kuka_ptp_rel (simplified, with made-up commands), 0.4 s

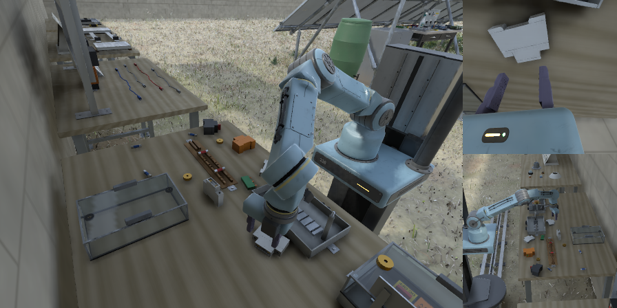R joints 5 61 49 70 -68 80 1, 669 197 61, 0 0 -100, -35 94 0, 55. Torso joints 511. Base. Camera 955 434 524, -46 -69 -56, -85 53 5

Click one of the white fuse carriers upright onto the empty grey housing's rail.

PTP_REL {A1 0.03, A2 1.24, A3 -0.05, A4 1.31, A5 -0.64, A6 -2.16, A7 2.64}
